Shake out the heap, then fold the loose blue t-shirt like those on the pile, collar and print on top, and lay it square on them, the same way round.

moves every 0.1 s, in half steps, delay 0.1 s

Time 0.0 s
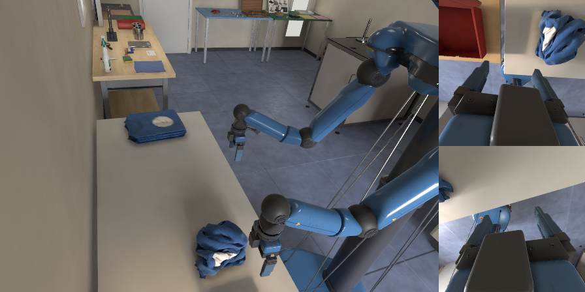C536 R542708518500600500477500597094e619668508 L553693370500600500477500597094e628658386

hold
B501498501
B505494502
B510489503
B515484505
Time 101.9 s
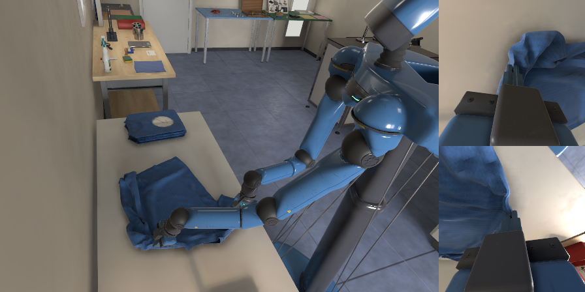C536 R551753452488597479588500452002e625698508 L463754419457589511468473591003e566684411

R484438552511504511500 L483436552509500505500
R483436552511504511500 L481434553509500507500
R483436552513504512500 L481434553509500507500
R483436552513504512500 L483434552509502507500
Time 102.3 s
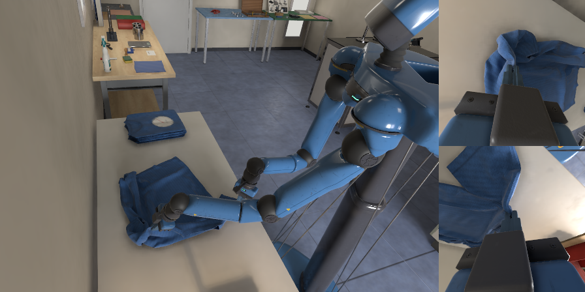C536 R547740463480597487586511449002e627699510 L459741430453586517470466589003e567684414

R483434552513504512500 L483432552509502507500
R483434552513504512500 L483432552509500507500
R482434551512504514500 L481434553509500505500
R481434553512504514500 L479432554511502506500
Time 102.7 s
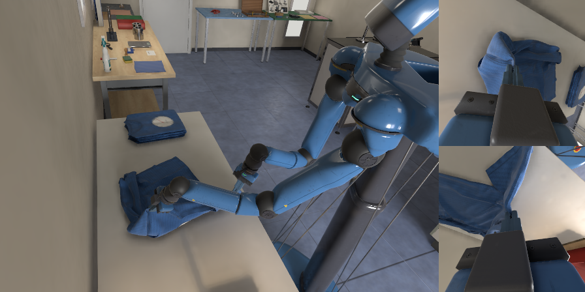C536 R544725475471596497583524449002e627699510 L455726442449583523472458587003e565682417

R481434553514504514500 L481432553511502506500
R481434553515504515500 L481432553509500507500
R480432551513504516500 L481432553509502507500
R480432551513504516500 L480432551511502506500
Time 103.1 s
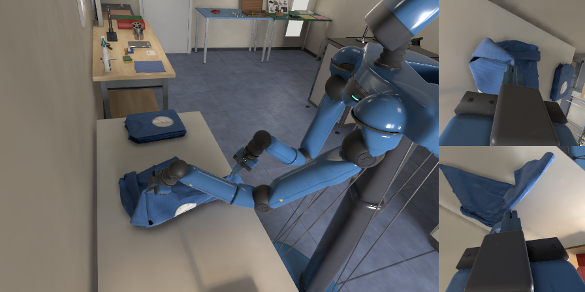C536 R539710486460591507578538450002e625698510 L451711454445578529475451583003e561679421

R480432551515504515500 L481430553511502506500
R483432552515506515500 L480430551509500507500
R482430551514506518500 L481430549509500507500
R483430548516504517500 L484430550511502506500
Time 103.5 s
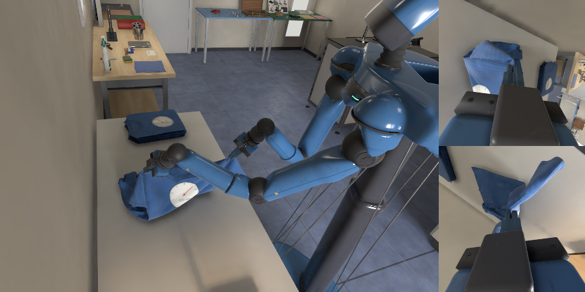C536 R535695498450585517571552452002e621698510 L446696465442573536478444580003e556673425

R484430545515504515500 L483428548512502508500
R483428544513504516500 L484428545510500509500
R483428544514504518500 L484428541509500507500
R486426540515506515500 L484426539509502507500
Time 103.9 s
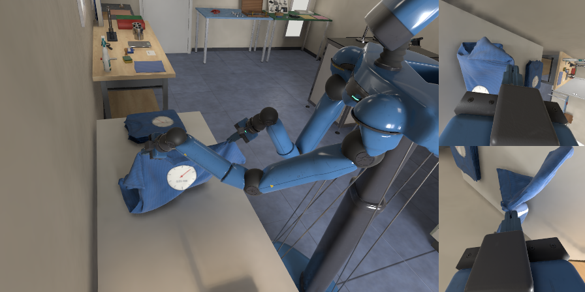C536 R531680508441576527562565456002e615696509 L443680476438567542482436575003e551668430

R487426538515506515500 L485426538509502507500
R487424536515504515500 L487424538511500506500
R488424533514504514500 L488424535511500506500
R489422531514504514500 L489422532509502507500
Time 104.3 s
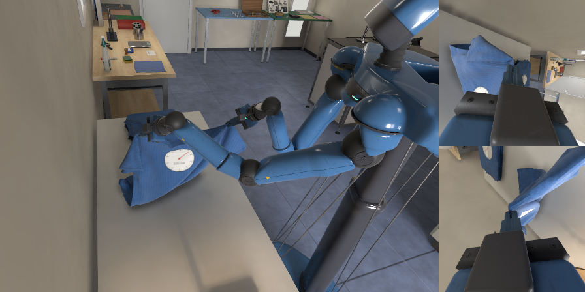C536 R528663517433565537552576462002e607694507 L439664485435560547485430570003e547660434

R489422531512504514500 L489422532509502507500
R489422531512504514500 L489420531509500507500
R491420530513504512500 L491420530509500505500
R491420530513504512500 L491420530509502505500
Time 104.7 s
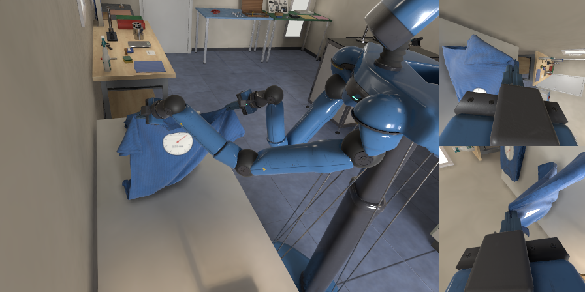C536 R525646524429554545543584468002e596689505 L437647492433554551489425565003e543652437

R490418528512504513500 L490420528509502507500
R492418527512504513500 L492418527509500507500
R493418525511504511500 L492416527507500506500
R493416525511504511500 L491414525507502506500
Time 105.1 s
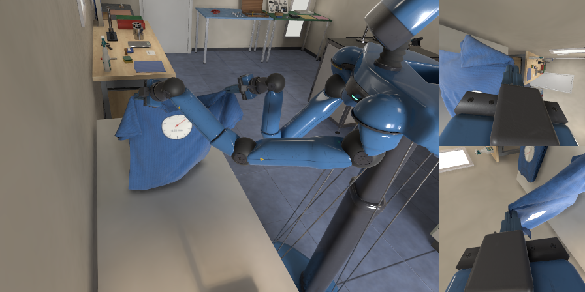C536 R523628531426543551535590475002e584681504 L434629498431547555493420560003e539642441

R493414525511504511500 L492414523507502506500
R492414523511502511500 L494416522509500505500
R493416520508502510500 L493414520509500505500
R496424517507502508500 L494422517506500504500
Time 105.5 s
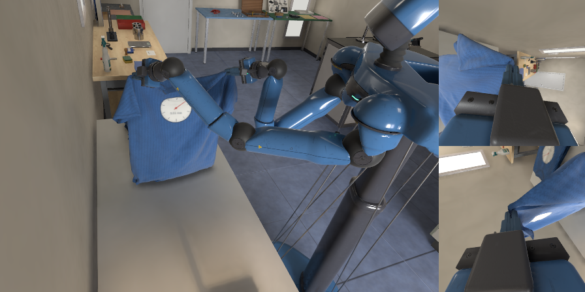C536 R521609536424533556527594482002e571670504 L432610504430542558497417556003e536629444

R497432514507502508500 L497432514506500504500
R497442510506502509500 L498442512506502504500
R499452507505502507500 L499452509506502504500
R500464504505500507500 L500464504506500504500
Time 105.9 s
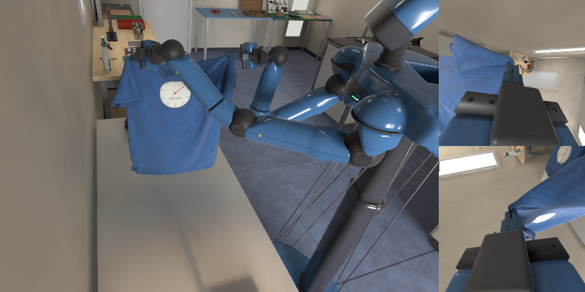C536 R520594539423526559522597486002e562659504 L431595507430537560499414552003e534617446

R499476503504500505500 L499476503504500505500
R501486502 L499486503
hold
L502498499
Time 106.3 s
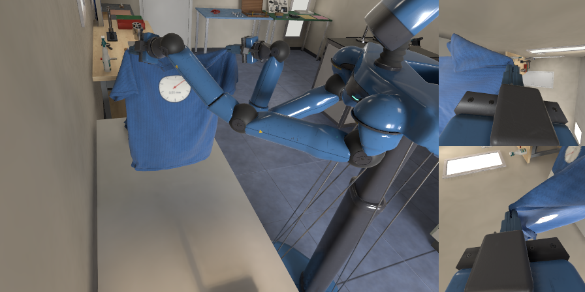C536 R520589540423522560519597488002e560655504 L431590508429534562502413549003e534614446

hold
hold
hold
hold
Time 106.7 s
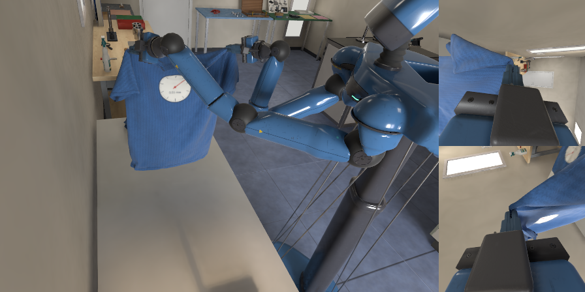C536 R520589540423522560519597488002e560655504 L431589508429534562502413549003e534614446

hold
R502498499 L502498499
hold
hold
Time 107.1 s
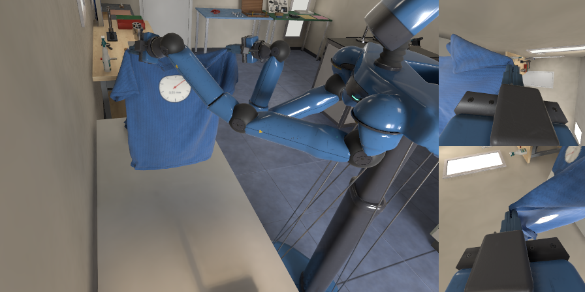C536 R520589540423522560519597488002e560655504 L431589508429534562502413549003e534614446

hold
hold
hold
hold
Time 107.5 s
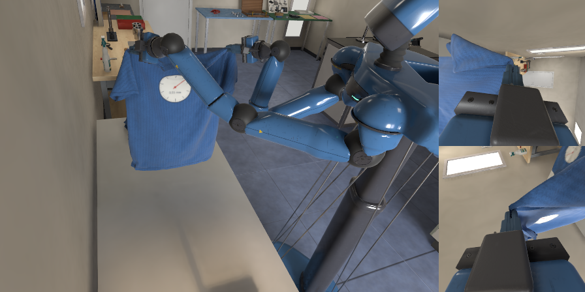C536 R520588540423522560519597488002e560655504 L431589508429534562502413549003e534614446

hold
hold
hold
R496542512 L496540512
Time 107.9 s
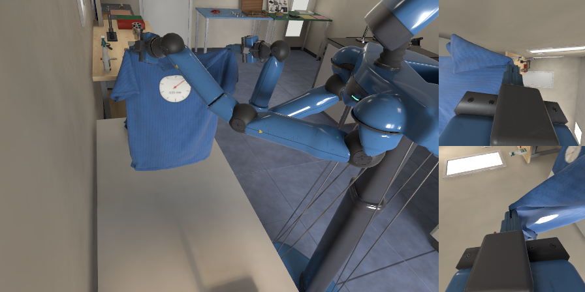C536 R520588540423522560519597488002e560655504 L431589508429534562502413550003e534614446

R495572519 L493572520
R504520494 L502522495
R513460469 L514458466
R503498492 L505496491
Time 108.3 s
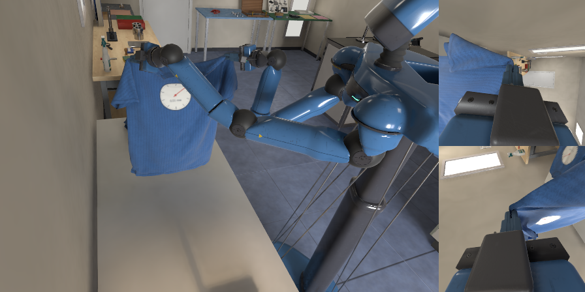C536 R519596542423522560519598488002e565663506 L430597510429534562502413549003e535620446

R490556528 L491556530502500499500
R497516514 L498518516
R511452480 L511450478
R511466478 L508464477
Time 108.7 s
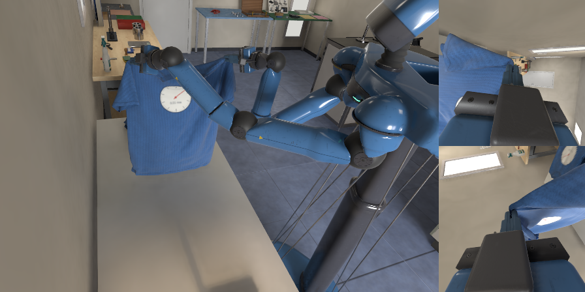C536 R519598541423522560519598488002e566665507 L431599510429533562501413549003e535621446

R502510495 L500512496
R500520504 L500520504
L500506506
L500500506
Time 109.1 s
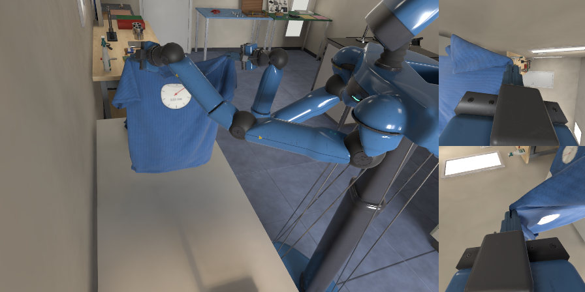C536 R520596539423522560519598488002e565663505 L431597507429534562501413549003e535621445

hold
hold
hold
hold
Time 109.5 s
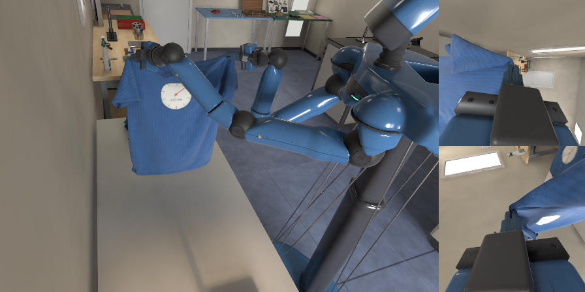C536 R520596541423522560519597488002e565663505 L431597509429534562501413549003e535621446

L501498497
hold
hold
B502497500
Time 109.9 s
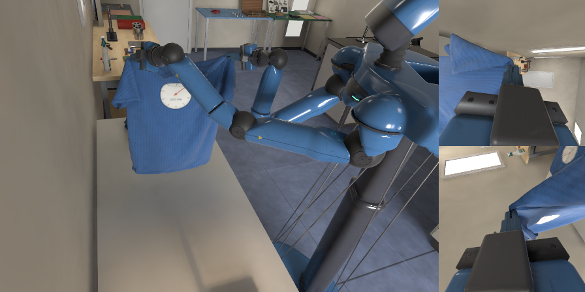C536 R520596540423522560519597488002e565663505 L431597508429534562501413549003e535621445

B506490500
B511480501
B516471501
B520463500
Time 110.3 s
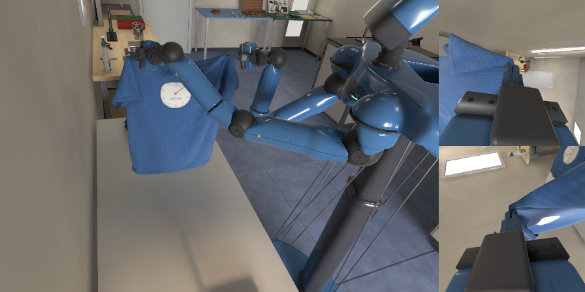C536 R519595543423522560519598489002e563663510 L430596511429533562501413549003e533621450

B523456500
B526452501
B527450501
B527451501
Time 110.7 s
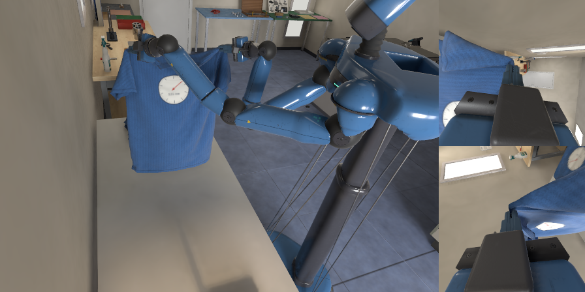C536 R512596565423522560519597488002e557663530 L423597533429534561501413549003e527621470

B526454501
B523458501
B520463501
B516471501
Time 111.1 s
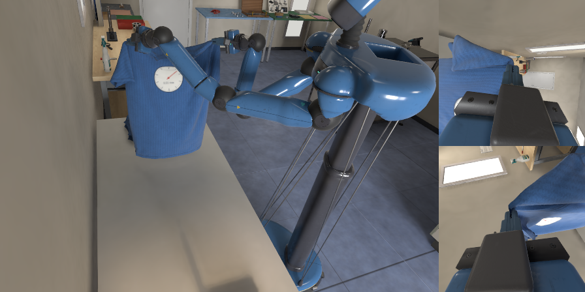C536 R504596587423523559519597488002e549663552 L415597555428534561501413549003e519621492

B511480500
B505490500
hold
hold
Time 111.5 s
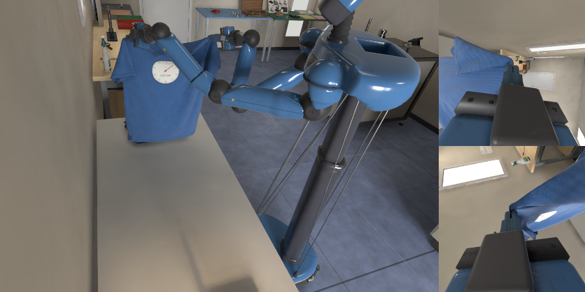C536 R500597599423523559519597488002e546663562 L411597566428534561501413550003e516621502

hold
hold
hold
hold
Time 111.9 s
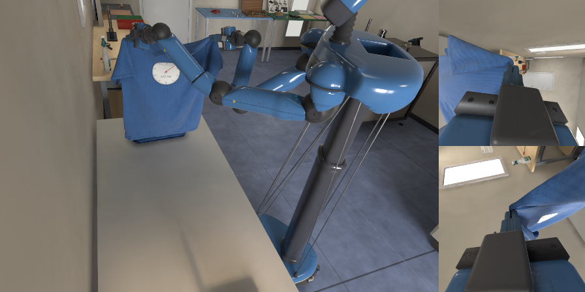C536 R501596595423522559519598488002e546663561 L412596563428533561501413549003e516621502

hold
hold
hold
hold
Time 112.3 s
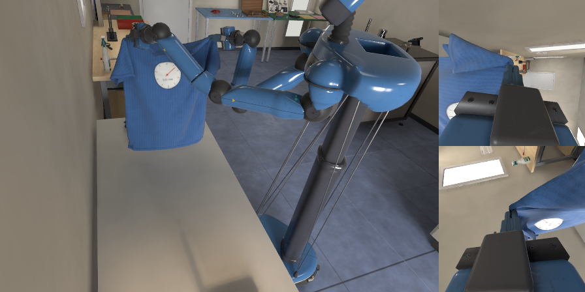C536 R500596597423522559519597488002e546663562 L412597565428534561501413549003e516621502

hold
hold
hold
L501500502
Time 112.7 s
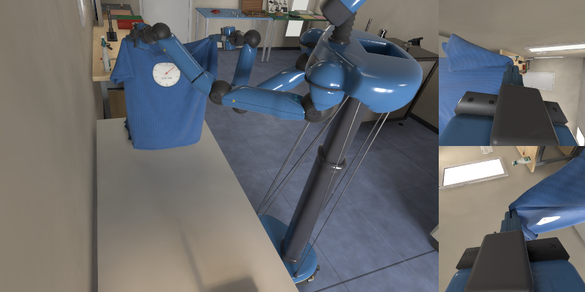C536 R501596596423522559519597488002e546663562 L412597564428534561501413549003e516621502

hold
hold
hold
hold
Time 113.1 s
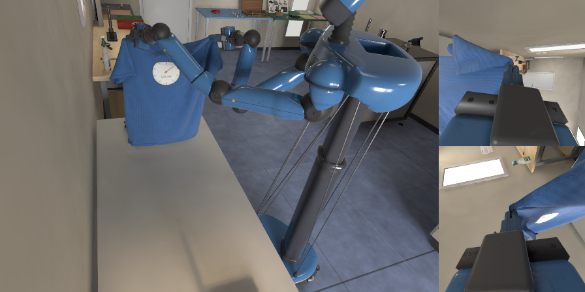C536 R500596597423522559519597488002e546663562 L412597564428534561501413549003e516621502

R503506497497498499500 L503506497499500498500
R503514492495498498500 L503512492497502497500
R504522488492498497500 L504520488
R505528481492496497500 L505528481497502497500
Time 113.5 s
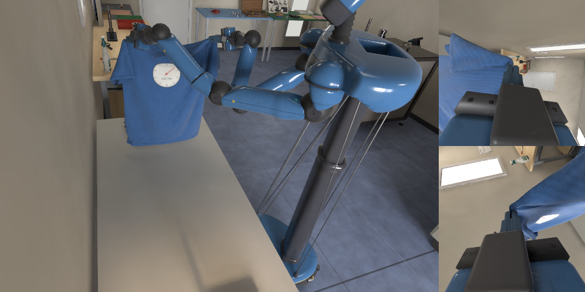C536 R501598596422524558520597486002e546663561 L412598563429535561500413550003e516621502

R507536475493496494500 L507536475
R509544470493498494500 L508542473498502496500
R510552466493498494500 L510552466498502496500
R512556461493498494500 L510554461497502497500
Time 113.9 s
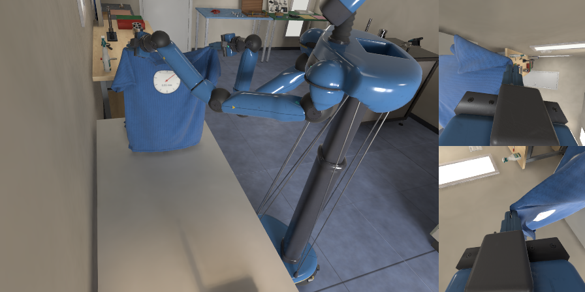C536 R502606591422530555524595481002e551668559 L413607558431538561499414552003e516629499

R513558458493498494500 L512556461497502497500
R514556460493498494500 L513556458497502497500
R514556460493500494500 L513556458497502497500
R513556458493500492500 L514554460498502494500
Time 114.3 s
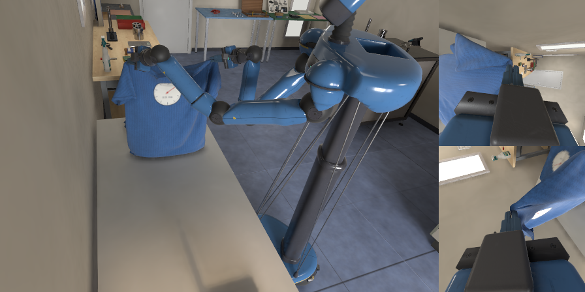C536 R504619582423536552528593477002e560676555 L416619549432541561498416554003e518640493

R514556455493498492500 L513554458498502496500
R515556457493498494500 L513554458497502497500
R515556457493498494500 L515554457497502497500
R517554456491498495500 L515552457497502497500
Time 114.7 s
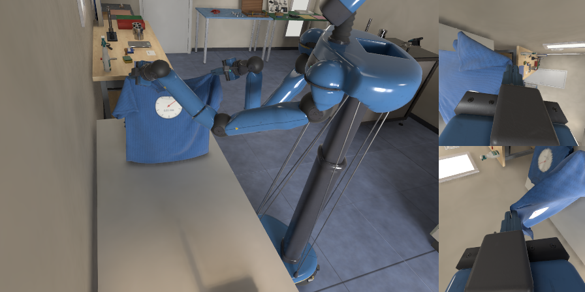C536 R507631572424543549533590472002e571683552 L418632540435544561496417556003e521650487

R519554456490496496500 L515554457496502495500
R518554454490494496500 L517554456
R516552455488494496500 L518552454498502496500
R518552454483492496500 L519552456498504496500
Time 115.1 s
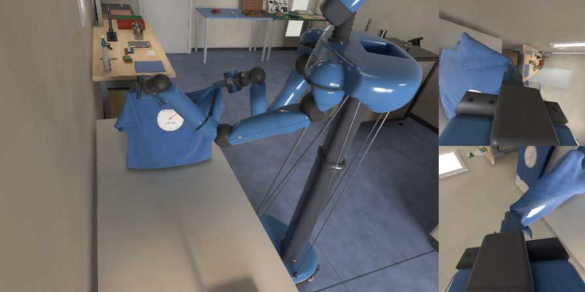C536 R511644562424549544537587467002e582689552 L422644530436547561495419558003e525659482

R520552453479490496500 L518552454497502497500
R520552453476490495500 L518552454497502497500
R519552451475488493500 L518550454498502496500
R519552451473488492500 L520550453498502496500
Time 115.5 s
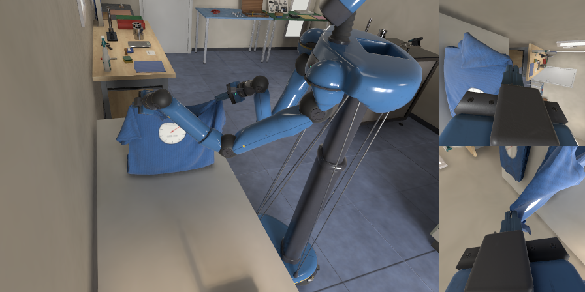C536 R515656552423556531542580457002e591693555 L425656520439550561494420559003e530667476

R521550450470488491500 L522550452497502497500
R521548450471488488500 L521548450497500497500
R520544453475488486500 L519542456498502496500
R518538460478490488500 L516536461
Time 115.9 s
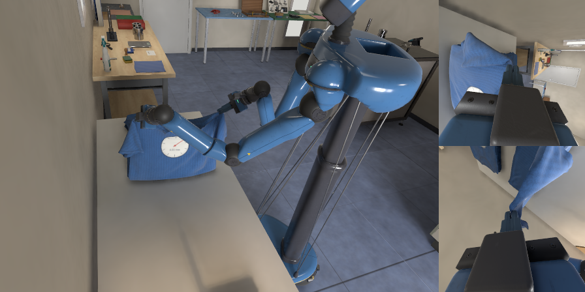C536 R519667541426566511551566446002e597696559 L430667509441553561492421561003e535673470

R514530466481492490500 L513532469497500497500
R513524473485494491500 L512524476
R510518481490496491500 L510518481499502498500
R507512486493496492500 L507512484499502498500
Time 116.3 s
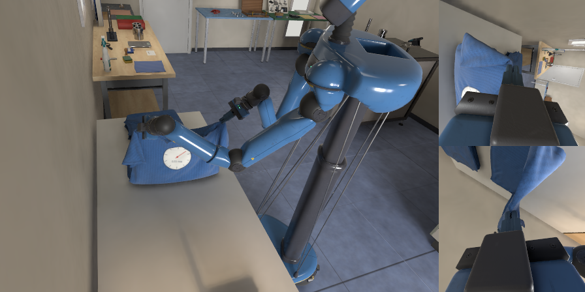C536 R522674533431573497560554441002e600697561 L433674502442555561491422562003e539677467

R503506492 L503506492
hold
hold
hold
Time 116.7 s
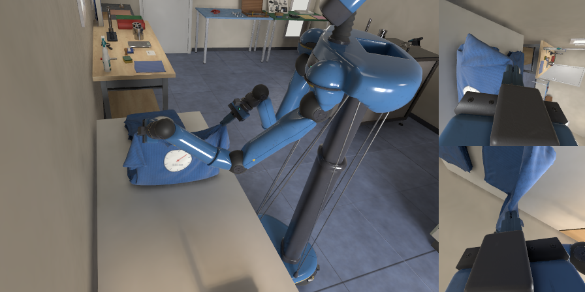C536 R523676531434575493563550440002e601697561 L434676500443555561491422562003e540677466

hold
hold
L500498500
L499498503
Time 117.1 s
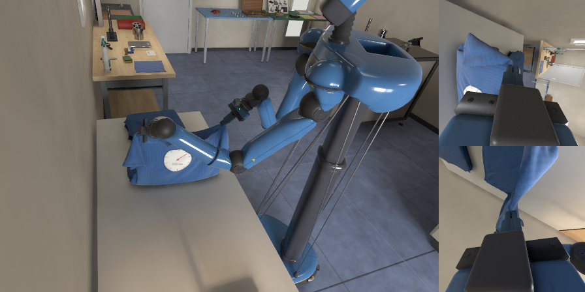C536 R523676531434575493563550440002e600697561 L434676500443556561491422563003e540677466

hold
hold
hold
hold
hold
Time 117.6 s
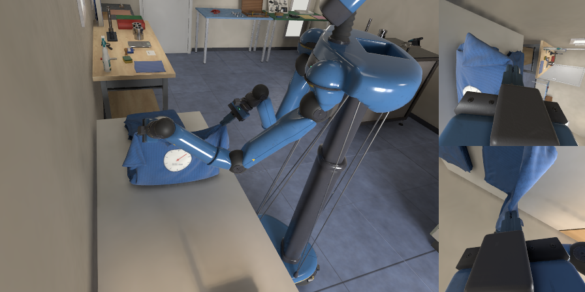C536 R523676531434575493563550440002e600697561 L434676500443556561491422563003e539677466

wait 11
R501500502
hold
R500498504 L499498503 B499501500
R499498507 L499498507 B499503500
R499498507 L499500507 B498504500
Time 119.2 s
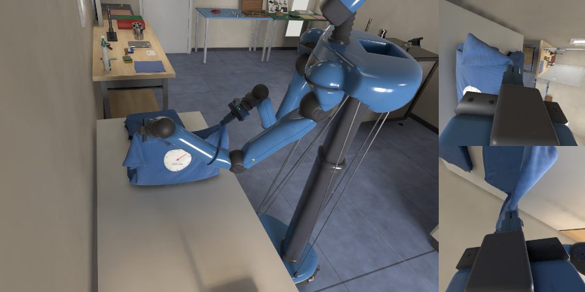C536 R523676532434575493563550440002e601697561 L433676500443556561491422563003e539677466

R497500508 L497500508 B497505500
R496500510 L496498510 B497505500
R497498514 L496498512 B497506499
R496498517 L495500515 B496507500
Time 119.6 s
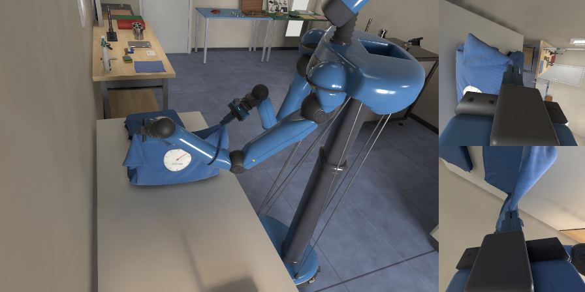C536 R523676531434575493562550440002e601697560 L433676500443555561491422562003e539676465

R495500519 L495500519 B495509500
R493500520 L495498519 B495509500
R492498518 L495498519 B494510500
R493498520 L493498520 B494511500
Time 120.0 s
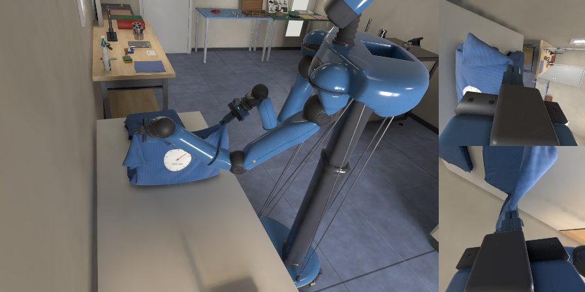C536 R523676532434575493563550440002e603697558 L433676501443556561491422563003e540676463

R495498524 L492498523 B494511499
R492500527 L491498525 B494512500
R490500528 L490500528 B493513500
R491500525 L490500528 B493513500
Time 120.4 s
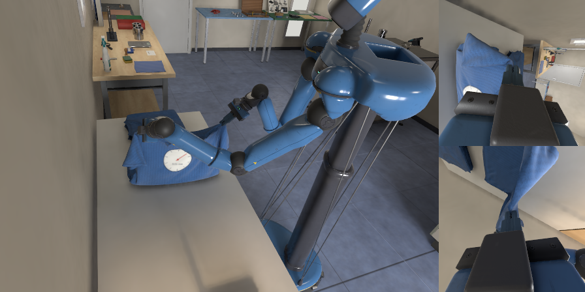C536 R523676532434575493563550440002e604697554 L433676500443556561491423563003e540674460

R492498527 L492500527 B492513500
R491498530 L492498527 B492514500
R491498530 L491496530 B492514499
R489498531 L491498530 B492514499
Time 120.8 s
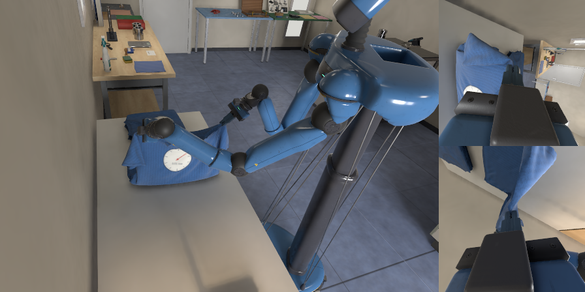C536 R523676531434575493563550440002e606697549 L433676500443556561491422563003e541672456

R489500531 L489500531 B492514500
R489500532 L489500532 B492515500
R491500530 L491498530 B492515500
R491498530 L490498528 B492515500
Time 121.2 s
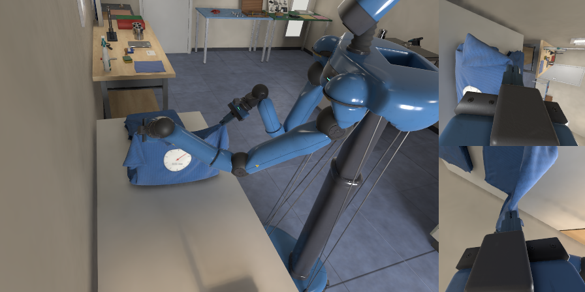C536 R522676532434575493562550440002e607697544 L433676501444556561491422563003e541670453

R491498530 L491498530 B492514500
R491500530 L491498530 B492514500
R489500532 L491500530 B492514500
R491498530 L491498530 B493514499
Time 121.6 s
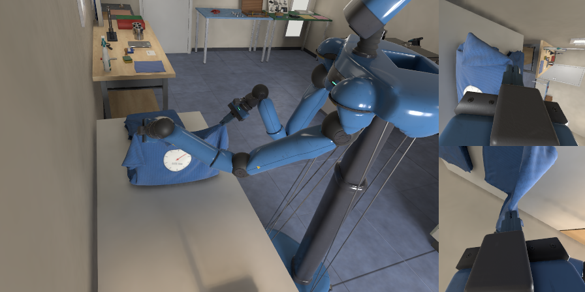C536 R523676531434575493563550440002e608697539 L433676500444556561491422563003e541667449

R490498528 L490498528 B493513499
R489500526 L491500525 B493512500
R491500525 L491500525 B493512500
R493498526 L493498525 B494512500
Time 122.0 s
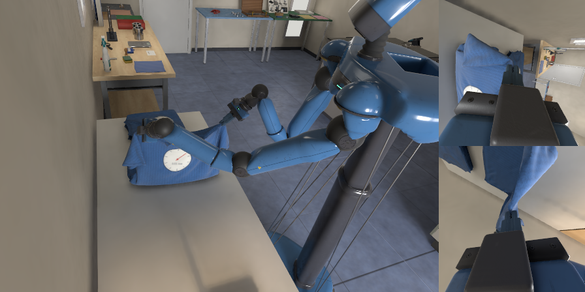C536 R522676531434575493562550440002e609696535 L433676501444556561491422563003e542663446

R495498524 L492498523 B494511500
R493500520 L493498520 B494510500
R493500520 L495500519 B495509500
R495498519 L495498519 B495509500
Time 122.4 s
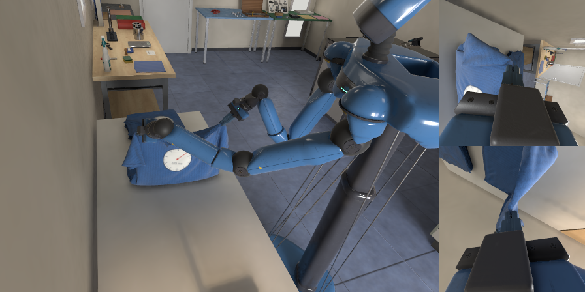C536 R522676531434575494562550440002e609696531 L433676500444555561492422562003e542660444

R494498517 L494498517 B496508500
R495500515 L495498515 B496507500
R496500512 L496500512 B497506500
R497500510 L497500510 B497505500
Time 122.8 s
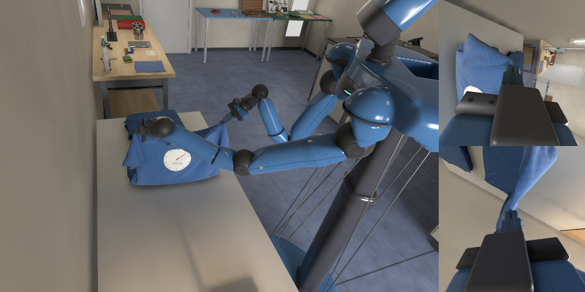C536 R522676531434575494562550440002e609696529 L433676500444555561491422562003e542657442

R497498510 L497498508 B498504500
R499498507 L499498507 B498503500
R500500504 L500500504
L499500503 B499501500
